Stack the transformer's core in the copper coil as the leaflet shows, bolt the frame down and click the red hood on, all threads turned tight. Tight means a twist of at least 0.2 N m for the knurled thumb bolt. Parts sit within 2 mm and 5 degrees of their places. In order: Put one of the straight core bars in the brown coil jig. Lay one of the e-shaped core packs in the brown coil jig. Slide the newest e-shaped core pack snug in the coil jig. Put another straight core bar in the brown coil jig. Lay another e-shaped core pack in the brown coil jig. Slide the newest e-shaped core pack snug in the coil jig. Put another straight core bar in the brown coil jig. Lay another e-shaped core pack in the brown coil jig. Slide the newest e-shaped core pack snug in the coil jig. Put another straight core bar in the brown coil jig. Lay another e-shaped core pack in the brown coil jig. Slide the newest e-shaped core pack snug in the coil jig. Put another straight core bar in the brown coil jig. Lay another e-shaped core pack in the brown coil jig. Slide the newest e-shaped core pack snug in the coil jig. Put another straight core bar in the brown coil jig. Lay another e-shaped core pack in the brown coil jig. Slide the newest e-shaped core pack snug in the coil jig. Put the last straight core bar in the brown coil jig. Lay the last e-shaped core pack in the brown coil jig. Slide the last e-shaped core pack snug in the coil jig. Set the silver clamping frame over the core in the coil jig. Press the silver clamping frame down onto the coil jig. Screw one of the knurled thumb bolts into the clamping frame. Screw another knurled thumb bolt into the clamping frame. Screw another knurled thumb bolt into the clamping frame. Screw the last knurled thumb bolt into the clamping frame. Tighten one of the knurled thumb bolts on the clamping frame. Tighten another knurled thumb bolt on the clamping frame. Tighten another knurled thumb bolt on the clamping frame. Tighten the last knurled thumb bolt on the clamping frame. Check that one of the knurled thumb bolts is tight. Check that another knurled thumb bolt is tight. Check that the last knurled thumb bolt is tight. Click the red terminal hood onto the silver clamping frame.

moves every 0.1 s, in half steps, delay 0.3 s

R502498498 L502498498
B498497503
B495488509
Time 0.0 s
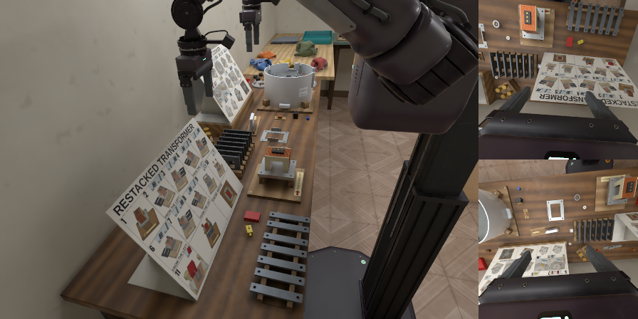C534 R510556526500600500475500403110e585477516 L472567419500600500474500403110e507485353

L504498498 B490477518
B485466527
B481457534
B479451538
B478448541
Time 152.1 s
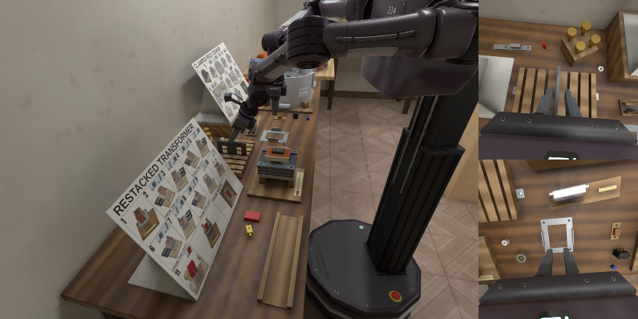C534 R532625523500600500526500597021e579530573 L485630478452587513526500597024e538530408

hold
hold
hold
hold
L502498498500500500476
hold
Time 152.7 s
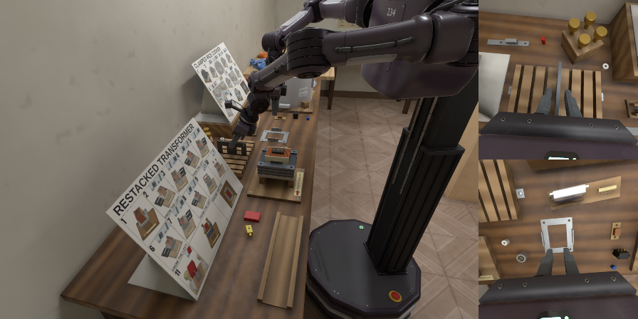C534 R532625523500600500526500597021e579531573 L485636478452587513526500597024e539535408

hold
hold
hold
hold
hold
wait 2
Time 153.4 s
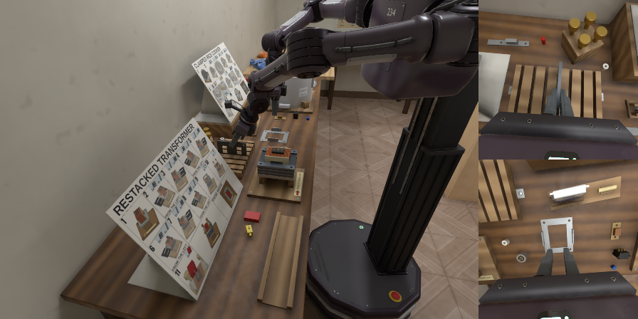C534 R532625523500600500526500597021e579531573 L485636478452587513526500597006e539535408

hold
L502454498
L505410495502500500500
L510396479513500498500
L519406461521500494500
L524416447530500491500
L527424442534498490500
L530430438536498490500e524478366
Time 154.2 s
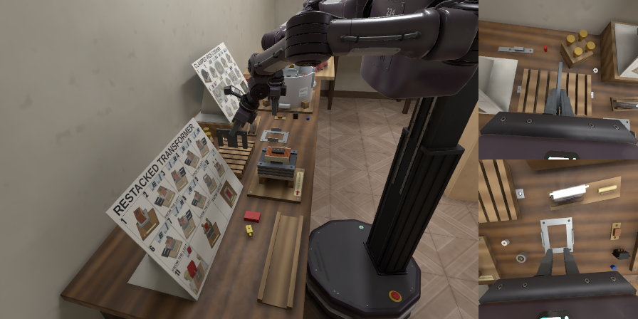C534 R532625523500600499526501597021e579531573 L486619475453587518526494596006e537526400

L528434436536500490500
L527444430536500492500
L524458423536500492500
L522472415536500490500
L519482406536500490500
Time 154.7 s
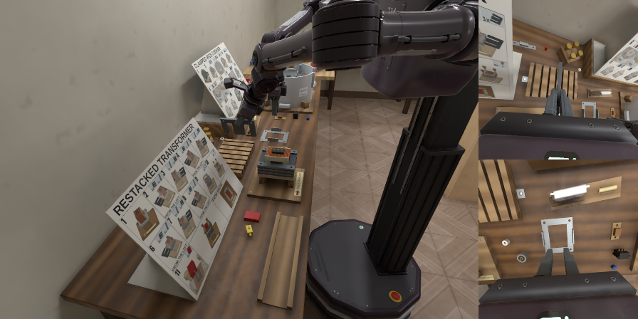C534 R532625523500600500526500597021e579530573 L494601459461580545523462589006e542519364

L520490402536500490500
L520494402536500490500e593524424
L518496404536500490500e586516443
L519500410536500492500
L524512423536500492500
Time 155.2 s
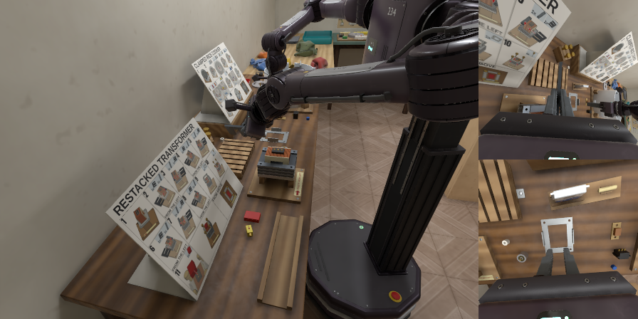C534 R532625522500600500526500597021e580530573 L499596434467564569518432571006e565525332

L530524438536500490500
L533536455534500490500
L536546468534500490500
L540554481536500490500
L541560489536500490500
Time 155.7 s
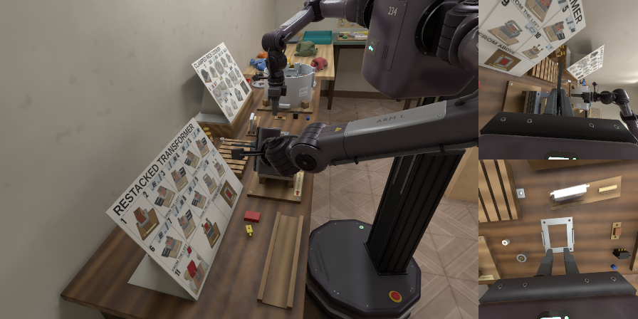C534 R532625522500600500526500597021e579530573 L506599413471539587512411544006e585531321

L541562497534500492500
L540560503532500492500
L530554516526498493500
L518544526517498497500
L508522522508500499500
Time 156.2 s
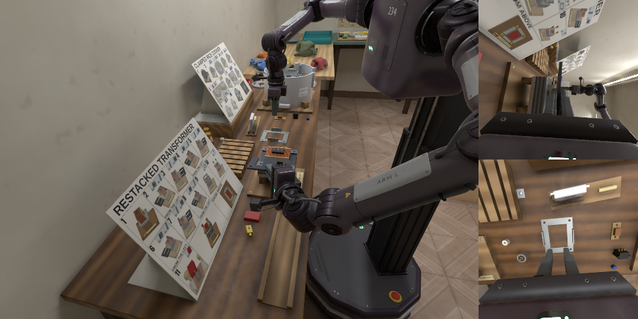C534 R532625522500600500526500597021e579530573 L516616409474511596503401513006e585544324

hold
hold
hold
L504500503
L503502505502500500500
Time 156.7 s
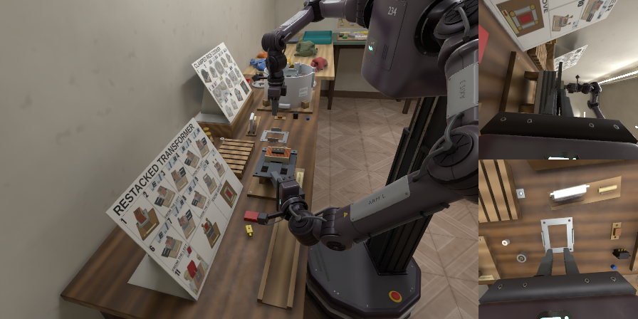C534 R532625523500600500526500597021e579530573 L519624413474502597501400502006e583556329

L505504507504500499500
L504502509
L504500511
L504498511
L506496511
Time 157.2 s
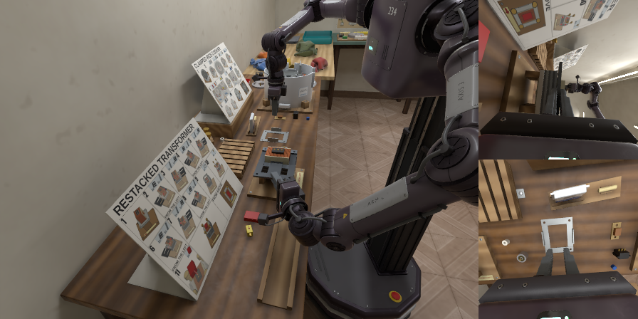C534 R532625522500600500526500597021e579530573 L520625414474501597500400501006e583558330

L506496511
L504496511
L506498511
L506498511
L506498511
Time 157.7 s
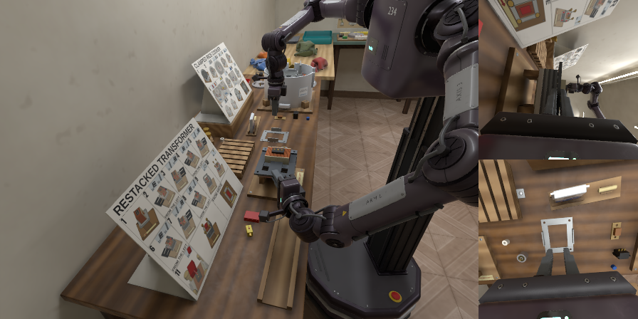C534 R532625522500600500526500597021e579530573 L521625417474501597500400501006e582558330

L506498511e489500504
L504496511
L504496511
L506498511
L506498511
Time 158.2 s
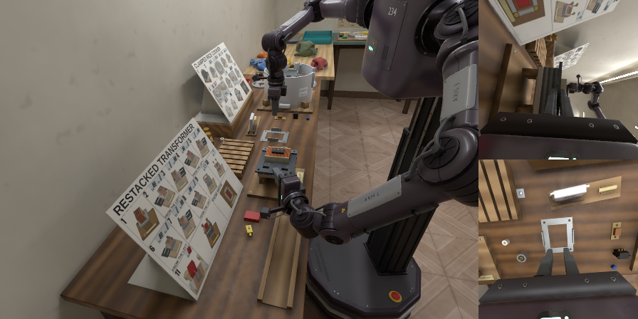C534 R532625522500600500526500597021e579530573 L521625420474501597500400501006e581558331

L506498511
L504498509
L505498507
hold
L502496500
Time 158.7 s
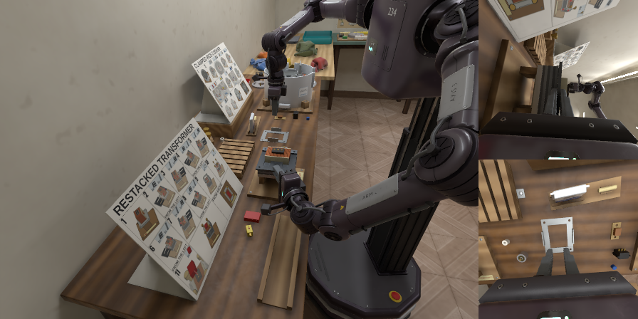C534 R532625522500600500526500597021e579530573 L522625423474501597500400501006e580559332

hold
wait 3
L502496502
hold
hold
hold
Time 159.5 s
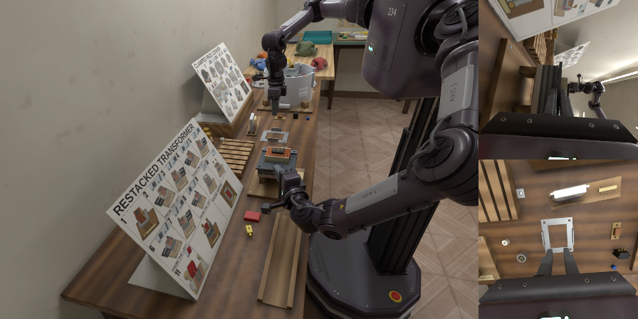C534 R532625522500600500526500597021e579530573 L522625424474501597500400501006e580559332

L502498498500500500514
hold
hold
hold
hold
hold
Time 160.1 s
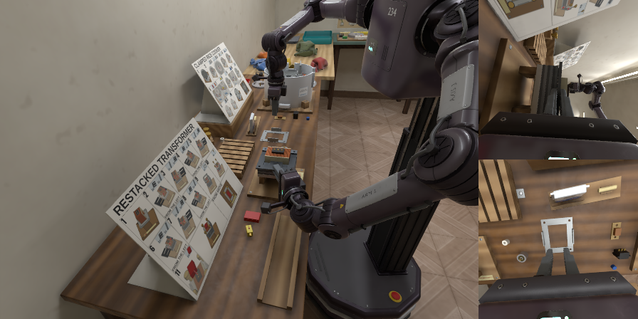C534 R532625522500600500526500597021e579530573 L522625424474501597500400501006e580559332

L501500494
L496500479
L492498464
L491498462
L492494468
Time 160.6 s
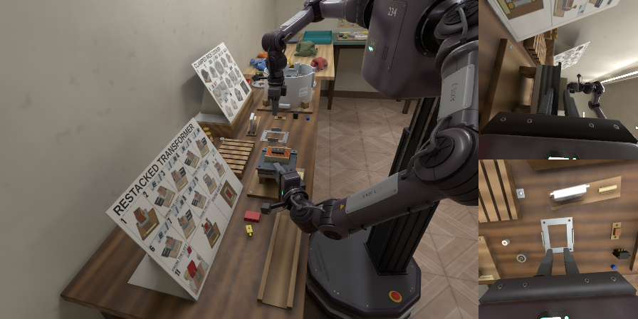C534 R532625523500600500526500597021e579530573 L522625423474501597500400501020e580559332

L491486484
L490480500
L494480511
L500486520
L507494528
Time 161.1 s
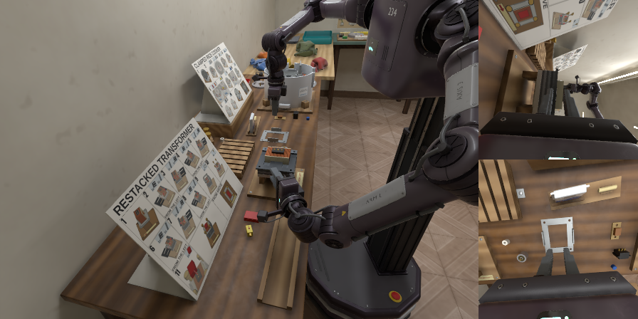C534 R532625522500600500526500597021e579530573 L519623416474501597500400501020e582557330

L511498530
L511498530
L509498528
L510498524
L507498518
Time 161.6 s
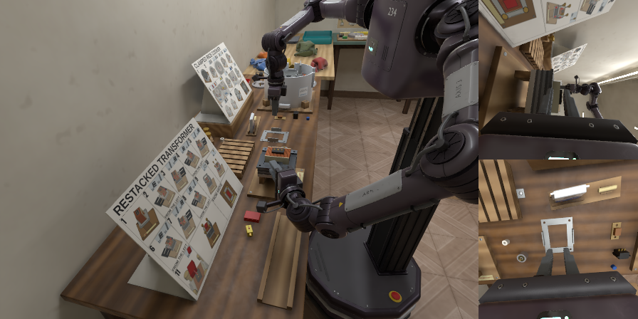C534 R532625522500600500526500597021e579530573 L519621422474501597500400501020e581556330

hold
hold
hold
R502536500500500500540 L494480468
R502572500500500500540 L484464434497500504500
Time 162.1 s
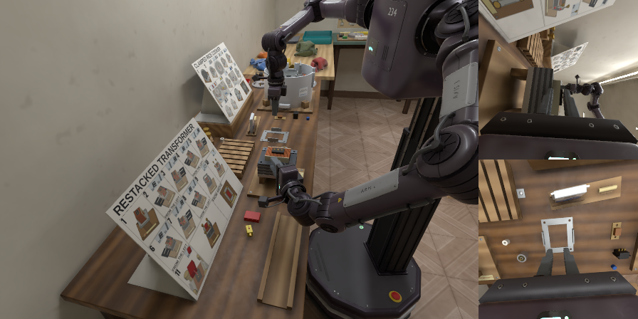C534 R532625522500600500526500597021e579530573 L520621426474501596500400501020e580557331

R504580499500500500540 L479474435480502519500
R504568499500500500540 L482494456463508534500
R502540500500500500540 L482504466456512541500e484438489
R502514500500500502540 L484506467456514541500
R502500500500500502540 L483504469456518539500
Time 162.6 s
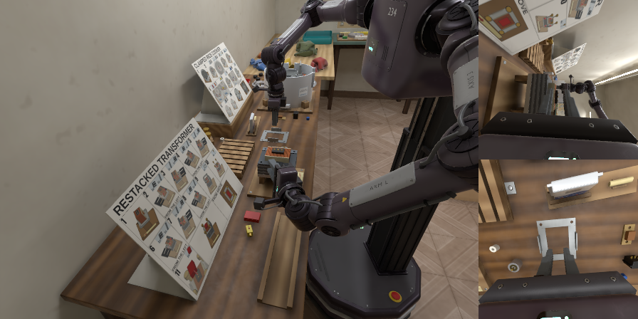C534 R532639522500600500526500597024e576534571 L517616415475509596509401511020e583550326

R504498501500500500540 L486506467456522539500e497464495
R502496500500500500540 L486504467456526539500e496470497
R502498500500500500534 L486506465457528537500e492474501
L482504464459530535500e483476505
L484504465459534533500e482478509
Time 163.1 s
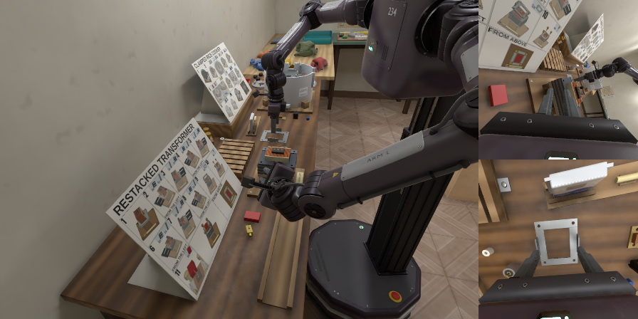C534 R532643522500600500526500597083e575536570 L512618406481540590548424544020e581536324

L486502467460536531500
L486504467460538529500
L484504465462542528500e462478517
L484502463463544524500e463486522
L486502463463546522500
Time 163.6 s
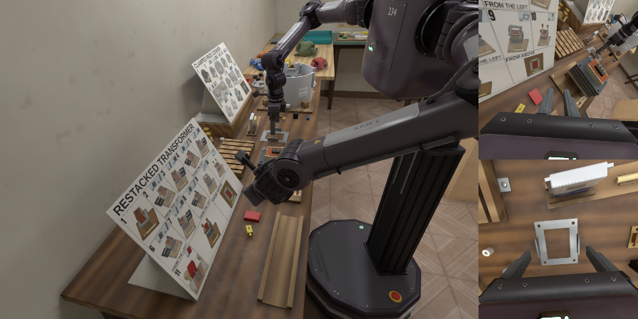C534 R532643522500600500526500597110e575536570 L508620396489568573581464545020e578529324

L484502463464546520500e456476529
L486500463467548516500e455478534
L486500463467552514500e452478542
L484500463468552510500
L486498465470548509500
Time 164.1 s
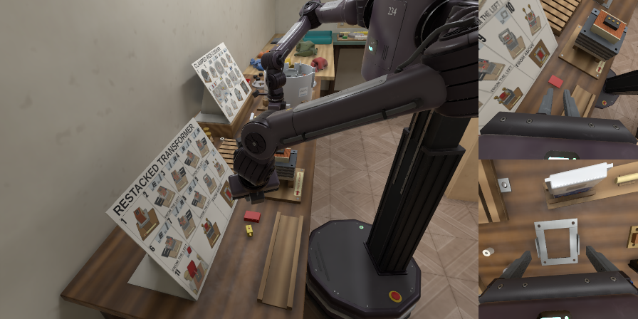C534 R532642522500600500526500597110e575536570 L503621385499588548599494513020e569522330

L492498478481530505500
R502498498
L502500498500502500500
L504500499
hold
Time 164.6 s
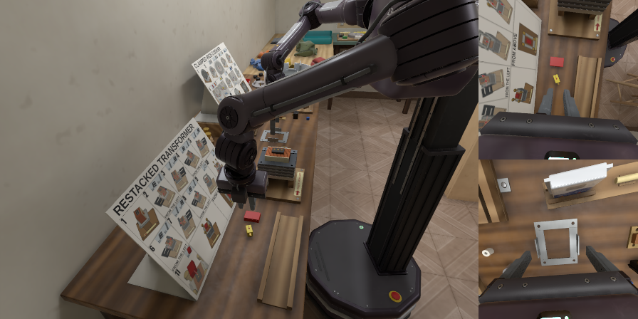C534 R532643523500600500526500597110e575536570 L499621378507597525597500475020e559516339

hold
hold
hold
L504500503
hold
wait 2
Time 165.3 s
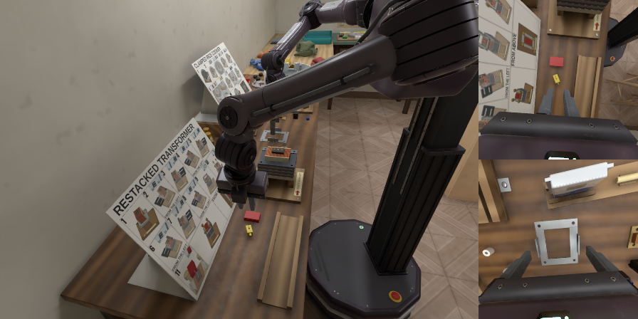C534 R532643522500600500526500597110e575536570 L499621377507597525597500474020e558516339

R502516500
R500534500
R502540500
R502536500
R502524500
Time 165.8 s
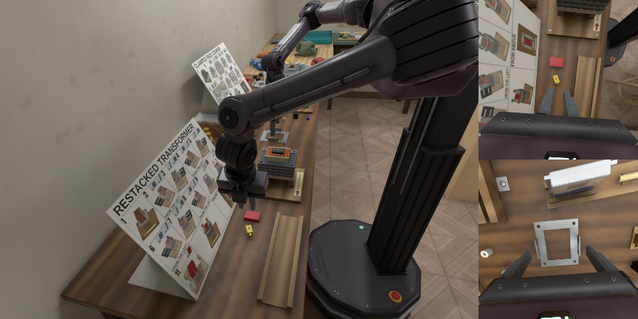C534 R532645522500600500526500597110e575537570 L500621378507597525597500475020e558516339

R502512500
R500504500
hold
hold
R502500498500500500460
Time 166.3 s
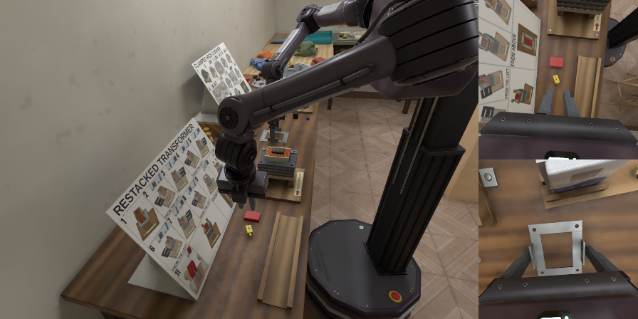C534 R532652523500600500526500597110e573540568 L499621378507597525597500475020e558516339

R502500500500500500460
R502498500500500500460
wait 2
R502498500500500500460
R502498500500500500490
R502498500500500502490
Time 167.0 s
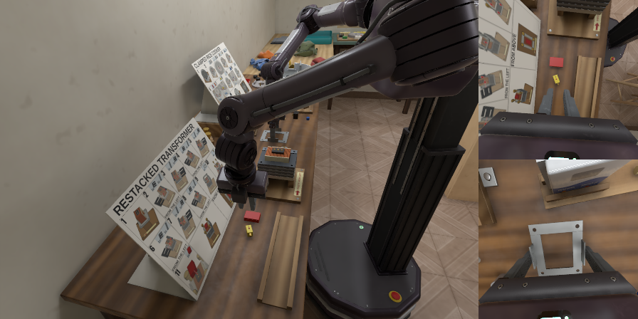C534 R532653522500600500526500597100e573540568 L499621378507597525597500475020e558516339

R502498500500500502490
R502500498500500500500
R502500498
hold
hold
R501458494
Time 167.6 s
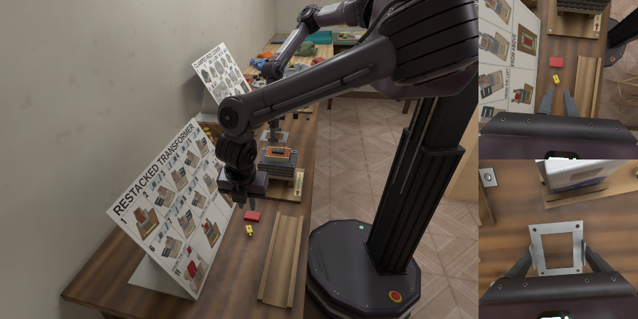C534 R532653522500600500526500597099e573540568 L500621378507597525597500475020e558516339

R501418482
R496416453
R495434426502500500500e454488475
R492442411e436488462
R492446409502500500500
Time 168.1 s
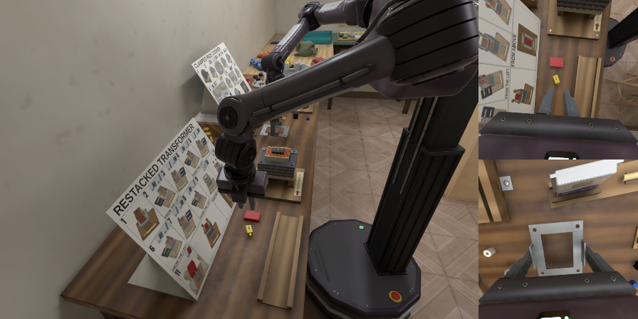C534 R532642520500600500526500597099e575538570 L499621378507597525597500474020e558516339

R494448409e432488447
R496448410e428464438
R496448412e426446425
R496448412502500500500e431434420 Le495504505
R494450411e441436414
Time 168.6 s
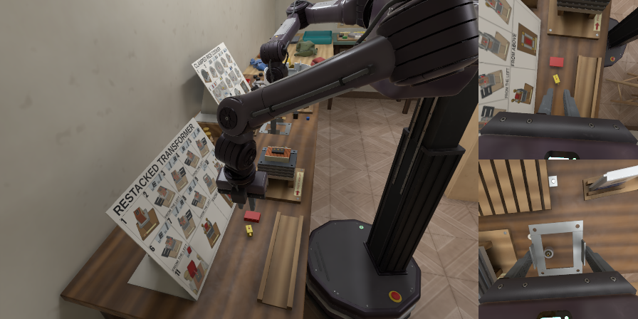C534 R530627495499600501526499597099e560534560 L499621378507597525597500475020e558516339

R494452409e451436410
R495458408502498502500e459436401 L502498500
R495464408e467456402
R495476406e473482402
R496486402500500500500e480480397
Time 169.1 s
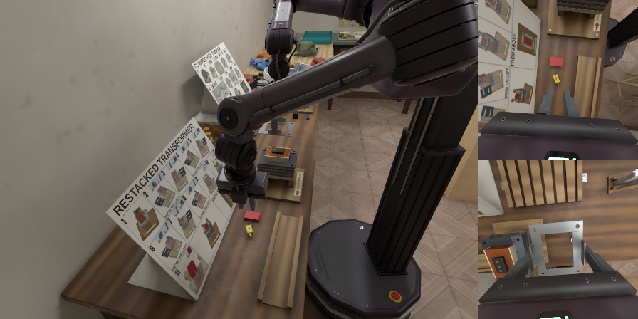C534 R528614470499600503526498597099e543517538 L499621378507597525597500475020e558516339

R493494403e487486394
R494502411502500502500e492502401
R501522441507500505500
R503536474511500508500
R503524496507500507500
